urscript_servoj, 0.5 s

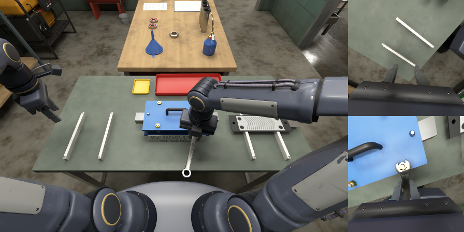R joints -13 15 25 121 -26 61 -112, 312 -75 938, 0 0 -100, -25 -97 0, 19. L joints 14 1 -7 96 -19 75 -77, 358 410 1017, 0 0 -100, -87 -50 0, 45. Torso joints 450. Base. Head 0 55. Camera 43 1 1452, 57 0 -82, 0 -100 0
servoj([-0.2195, 0.2682, 0.4369, 2.1048, -0.4458, 1.0599, -1.9592]) # right
rq_move(211) # right
servoj([0.2423, 0.0219, -0.1253, 1.6824, -0.3305, 1.3163, -1.3507]) # left
rq_move(151) # left
set_torso([0.450])
set_base([0.000, 0.000, 0.0000])
set_head([0.0013, 0.9615])

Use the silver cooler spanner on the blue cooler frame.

servoj([-0.1520, 0.2421, 0.4673, 2.1191, -0.4479, 1.0690, -2.2636]) # right
rq_move(254) # right
